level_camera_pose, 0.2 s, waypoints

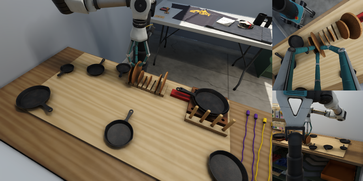R 29 452 618, 0 100 0, 10 0 -100, 23, tips 0 -18 199, 15 9 199, -16 9 200. Base. Camera 596, 4 73 68, 100 -6 0
R507613404500600500510500400023t500500500i500500500m500500500 B500500500

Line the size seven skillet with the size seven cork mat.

R507613404500600500510500400014t500505500i496498500m504498500
